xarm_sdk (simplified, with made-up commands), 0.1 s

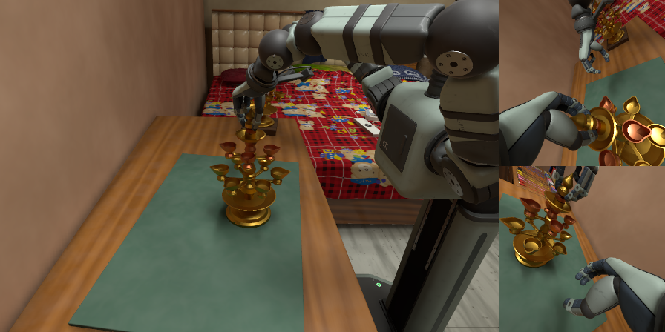R 482 -178 208, -9 12 -99, 84 55 -1, 35, tips 13 16 104, 20 63 105, 5 63 105, -8 34 55. L 492 18 274, 0 1 -100, -57 82 0, 20, tips 12 -21 104, 21 -54 105, 4 -52 105, -9 -34 50. Base. Camera 508 693 547, -2 -87 -50, -100 1 2
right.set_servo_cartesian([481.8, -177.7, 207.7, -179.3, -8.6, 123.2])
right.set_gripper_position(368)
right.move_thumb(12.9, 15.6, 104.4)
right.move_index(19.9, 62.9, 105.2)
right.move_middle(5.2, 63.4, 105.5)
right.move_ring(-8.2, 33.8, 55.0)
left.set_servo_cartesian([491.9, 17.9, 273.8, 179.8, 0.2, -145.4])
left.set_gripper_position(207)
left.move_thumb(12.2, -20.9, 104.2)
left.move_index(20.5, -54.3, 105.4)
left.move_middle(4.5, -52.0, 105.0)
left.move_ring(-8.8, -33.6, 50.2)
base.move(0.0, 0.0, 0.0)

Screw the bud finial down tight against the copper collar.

right.set_servo_cartesian([481.5, -177.8, 207.8, -179.3, -8.7, 123.2])
right.set_gripper_position(371)
right.move_thumb(13.3, 15.5, 104.5)
right.move_index(19.9, 62.4, 105.2)
right.move_middle(5.3, 63.3, 105.5)
right.move_ring(-8.2, 33.8, 55.1)
left.set_servo_cartesian([491.5, 17.4, 274.1, 179.7, 0.1, -171.2])
left.set_gripper_position(49)
left.move_thumb(14.4, -36.3, 100.2)
left.move_index(18.5, -44.7, 102.4)
left.move_middle(4.5, -44.9, 102.0)
left.move_ring(-8.8, -34.5, 48.7)
base.move(-0.1, 0.0, 0.0)
